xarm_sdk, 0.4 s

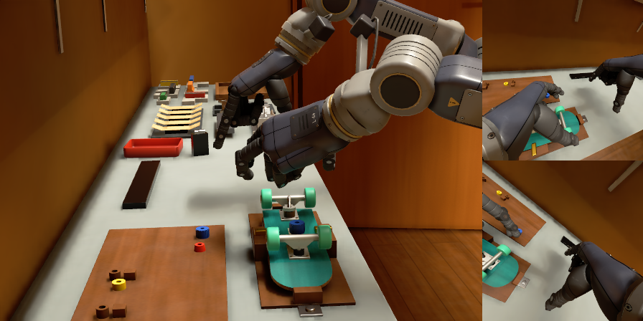R 551 -306 94, 0 0 -100, 99 14 0, 72, tips 15 -12 123, 15 106 124, 6 44 74, -10 40 66, -22 39 59. L 498 -176 91, 9 -70 -71, -99 -13 0, 91, tips 15 6 124, 24 -100 125, 6 -101 125, -10 -40 66, -21 -39 59. Base. Camera 459 704 331, 11 -96 -26, -99 -11 -3
right.set_servo_cartesian([550.6, -306.2, 94.1, 179.9, -0.1, 98.3])
right.set_gripper_position(636)
right.move_thumb(15.3, -12.0, 123.1)
right.move_index(15.3, 105.6, 123.7)
right.move_middle(6.1, 44.1, 74.0)
right.move_ring(-9.9, 40.5, 66.4)
right.move_little(-21.5, 39.3, 59.4)
left.set_servo_cartesian([497.6, -176.2, 90.5, 179.8, -44.8, -82.6])
left.set_gripper_position(808)
left.move_thumb(15.2, 6.2, 124.0)
left.move_index(24.1, -99.5, 125.3)
left.move_middle(5.9, -100.5, 125.3)
left.move_ring(-9.9, -40.3, 66.1)
left.move_little(-21.1, -39.3, 59.4)
base.move(0.0, 0.0, 0.0)

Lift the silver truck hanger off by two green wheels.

right.set_servo_cartesian([550.7, -306.7, 96.2, 179.9, -0.1, 98.3])
right.set_gripper_position(401)
right.move_thumb(15.4, 5.7, 120.3)
right.move_index(15.3, 84.0, 116.0)
right.move_middle(6.0, 44.1, 74.1)
right.move_ring(-9.9, 40.1, 65.9)
right.move_little(-21.4, 39.6, 59.0)
left.set_servo_cartesian([498.1, -176.9, 64.6, 179.8, -44.8, -82.6])
left.set_gripper_position(810)
left.move_thumb(15.0, 7.3, 124.0)
left.move_middle(5.9, -100.3, 125.3)
left.move_ring(-9.9, -40.3, 66.5)
left.move_little(-21.2, -39.0, 59.8)
